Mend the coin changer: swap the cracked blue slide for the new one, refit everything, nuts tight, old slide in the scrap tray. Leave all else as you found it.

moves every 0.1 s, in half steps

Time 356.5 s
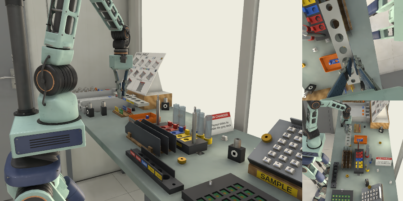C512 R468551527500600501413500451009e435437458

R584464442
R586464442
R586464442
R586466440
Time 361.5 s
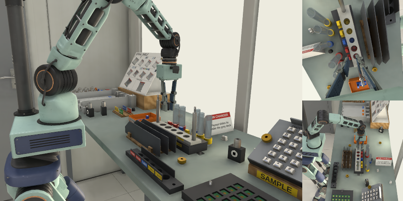C512 R520560505500600499413500450024e469452444

R530456557
R530472557
R532488561
R536502567
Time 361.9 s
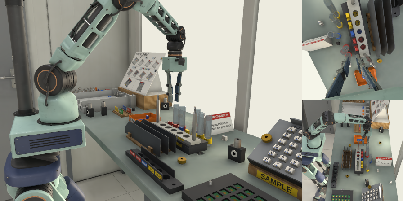C512 R528554519500600499413500450024e475457452

R530508555
R515504526
hold
hold
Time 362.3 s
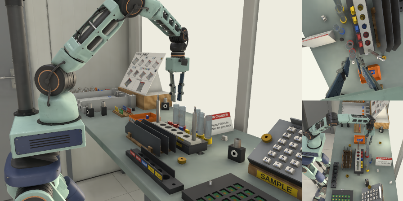C512 R531555524500600499413500451024e480461457

hold
R500500502500500500520
hold
hold
hold
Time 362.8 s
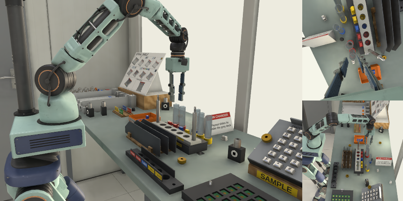C512 R531555524500600499413500451043e480461458

hold
hold
R500514500e508506494
R500538500e514514494
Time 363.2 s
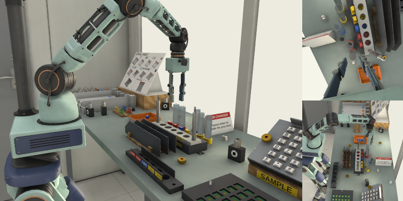C512 R531556524500600499413500450044e481461457

R500550500
R500544500
R500526500
R500512498
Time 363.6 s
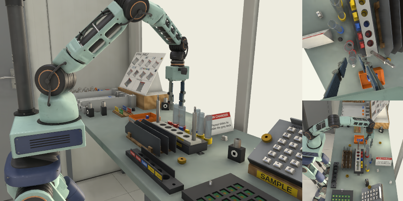C512 R531565524500600499413500451044e483464458

R500502500
hold
hold
R500500500500500500482
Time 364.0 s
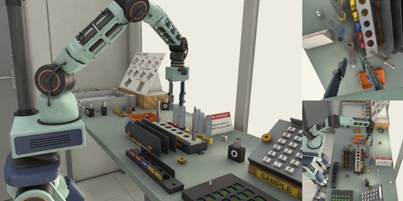C512 R531566524500600499413500451044e484464458

hold
hold
hold
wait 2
R500492500500500500495
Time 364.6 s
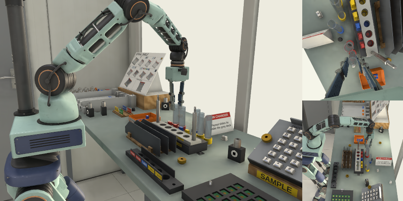C512 R531566524500600499413500451030e484464458

R500480500
R500458498
R496434492
R492420488
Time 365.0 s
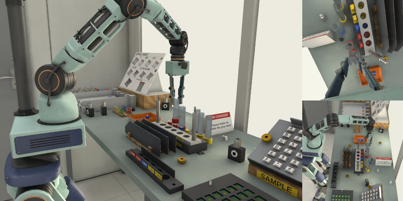C512 R530557523500600499413500451030e480461457

R492412484
R493418482500500500500e468474483
R493430482
R491450482
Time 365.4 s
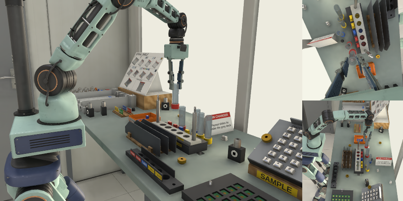C512 R529539520501600500413501451030e473455453

R487472478
R481496469
R473518465
R463536465
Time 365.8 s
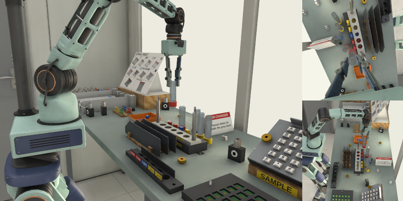C512 R524537513501600500413501451030e466450449

R453550465
R453554469
R463552479
R480540487
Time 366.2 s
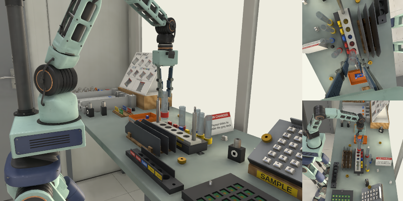C512 R515548507501600500413501451030e460447446

R492526496
R498512500
R500504500
hold
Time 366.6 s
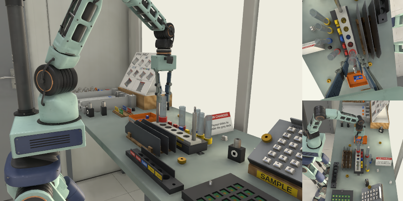C512 R514552506500600500413500451030e461447446

hold
hold
R502504502
R502512502
R500520500
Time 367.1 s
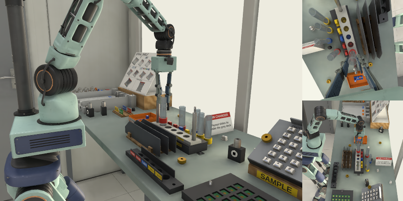C512 R514554507500600500413500451030e461448446

R498524500e514508494
R500516500
hold
hold
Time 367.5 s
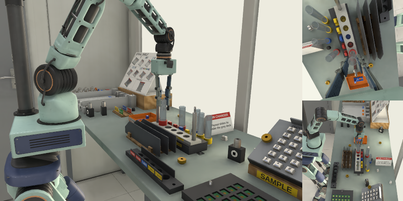C512 R514556507500600500413500450030e464449446

R500502500500500500514
hold
hold
hold
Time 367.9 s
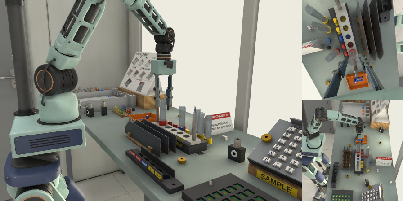C512 R514557507500600500413500450044e464449446

R500498498
R500486498
R500472500
R500460502
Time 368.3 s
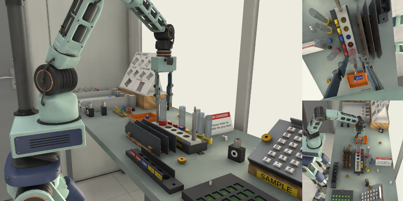C512 R514552507501600500413500450044e462448445

R500456500
R508460502
R518468505
R536484511
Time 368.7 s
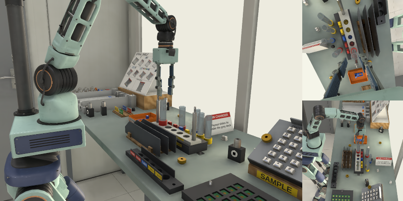C512 R517544507501600500413500450044e459447446

R550496517
R554502518
R550504515
R542516515
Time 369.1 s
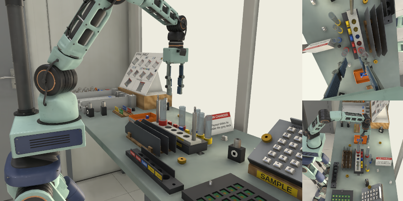C512 R528545511500600499413500450044e469452448

R538532513
R540546513
R542552513
R526536509
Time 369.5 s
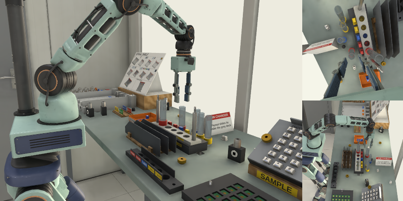C512 R536555514500600499413499451044e479460451

R508512502
R500498500
hold
R500504500
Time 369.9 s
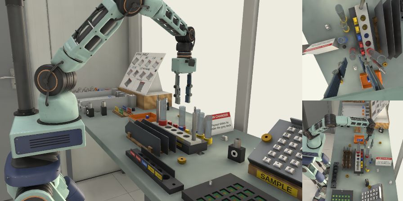C512 R537555514500600500413500450044e480461452

R500524500e510510494
R500546500e518518497
R500550500e516516500
R498536502e510512500
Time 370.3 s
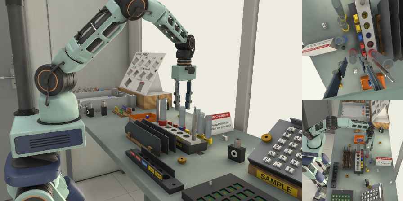C512 R537564514500600499413500450044e483464451

R498518500
hold
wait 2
R500500500500500500483
hold
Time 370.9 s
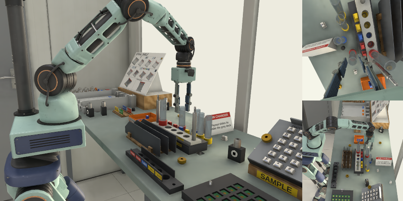C512 R536566514500600500413500450044e483464451

hold
hold
hold
hold
R500492500500500500495
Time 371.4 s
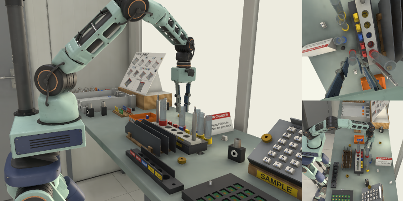C512 R536565514500600500413500450030e483464451

R500480500
R496462494
R490444484
R483434474
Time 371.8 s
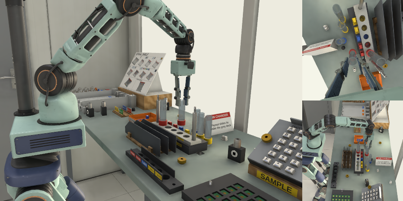C512 R535556511501600500413501450030e480461450

R477434465
R473450463
R471472465
R463490465
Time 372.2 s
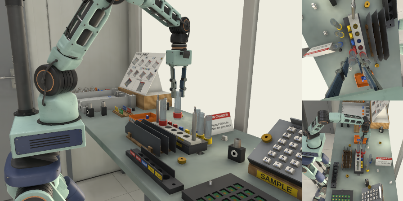C512 R529547504501600500413501450030e469453445

R449498463
R449508469e454476483
R465524479e478488487
R484528490e496498494
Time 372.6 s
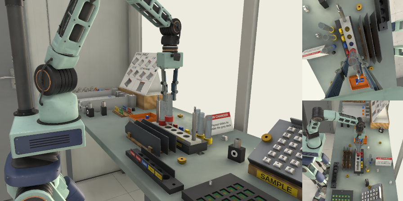C512 R519550498501600500413500450030e460448442

R494522496e504504496
R498512500
hold
hold
hold
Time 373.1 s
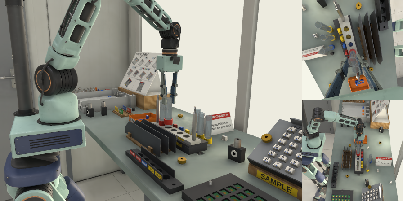C512 R519552497500600500413500450030e461448441

R500504500
R500510500
R500520500
R500524500
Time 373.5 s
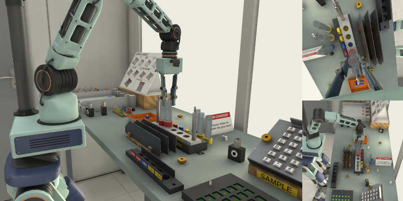C512 R519555498500600500413500450030e462449441

R500516500
hold
hold
R500502500500500500514
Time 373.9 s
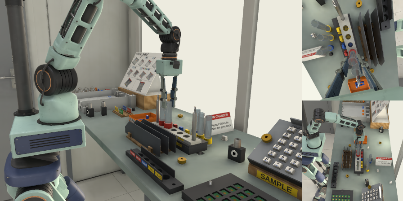C512 R519556497500600500413500450030e463449441

hold
hold
hold
R500492500
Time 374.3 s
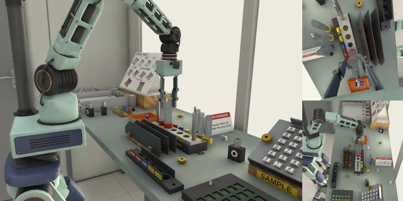C512 R519557497500600500413500450044e463450441

R500478500
R500466500
R500456498
R506456500
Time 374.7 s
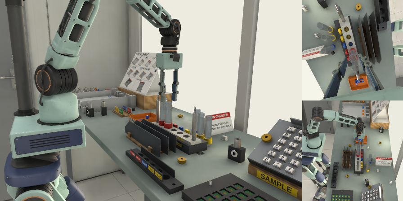C512 R519548497500600500413500450044e459447442

R516464500
R532478503
R554492506
R564502508
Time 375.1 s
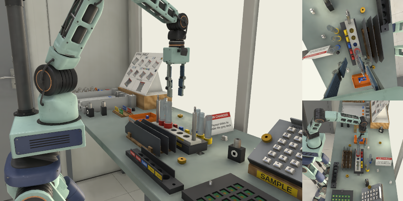C512 R528544498500600500413500450044e463450442

R560506506
R556514506
R560528508
R568542508e560548508
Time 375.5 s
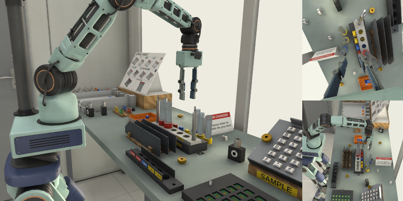C512 R541549500500600499413499450044e475457444

R576550508e564558512
R560540506e546544513
R528518503e518520507
hold
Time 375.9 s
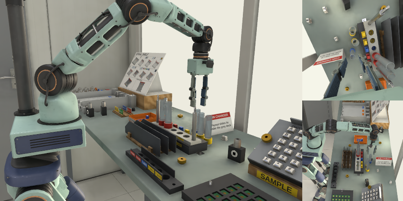C512 R551556501500600499413499450044e485467447

R498498500
hold
R500514500
R500536500
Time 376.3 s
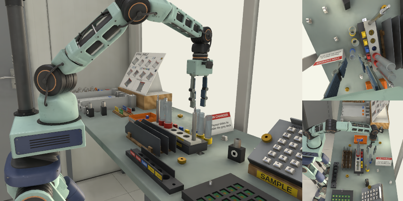C512 R551558500500600499413500450044e485467447

R500548500
R500544500
R500528500
hold
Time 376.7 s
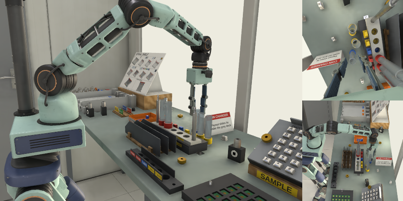C512 R551566501500600499413500450044e487470447

R500502500
hold
hold
R500500500500500500477
hold
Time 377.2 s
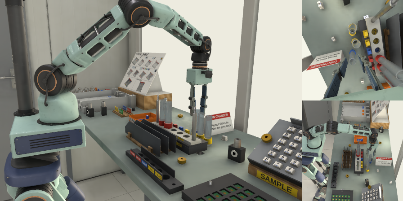C512 R551566501500600499413500450038e487470446

hold
hold
hold
hold
R500492500500500500495
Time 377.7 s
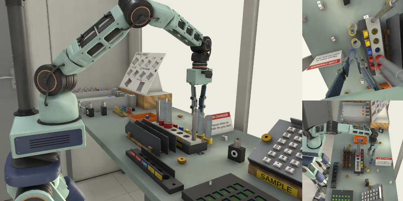C512 R551566501500600499413500450024e487470446

R500480500
R494466498
R486458492
R470452485
